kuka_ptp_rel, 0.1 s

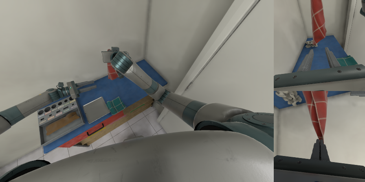R joints 38 3 -44 122 -8 -92 49, 668 38 1221, 89 21 -42, -11 97 24, 2. L joints 45 55 -77 82 -14 38 -113, 632 228 983, 35 -89 -28, -93 -37 2, 47. Torso joints 897. Base. Head -12 58. Camera 123 -11 1607, 51 -11 -85, -21 -98 0

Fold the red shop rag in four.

R: PTP_REL {A1 -0.66, A2 -0.89, A3 0.83, A4 -0.17, A5 -0.61, A6 0.03, A7 1.70}
R: GRIP(0.0)
